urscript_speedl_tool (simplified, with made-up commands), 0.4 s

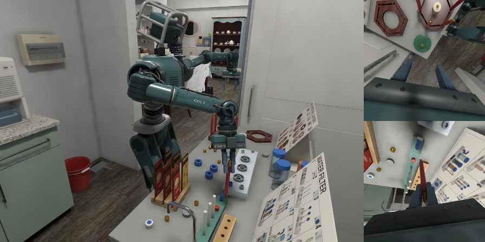R 168 427 623, 4 91 -41, 100 0 9, 13. L 325 323 1414, 0 100 0, -98 0 21, 60. Base. Camera 1436, 0 37 93, 100 -1 0

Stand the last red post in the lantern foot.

right: speedl(in_tool([0.199, 0.089, -0.089, -0.12, -0.01, -0.30]), a=5)
right: rq_move(255)
left: speedl(in_tool([0.000, 0.000, 0.000, 0.00, 0.00, 0.00]), a=5)
left: rq_move(115)
set_base([0.000, 0.000, 0.000])
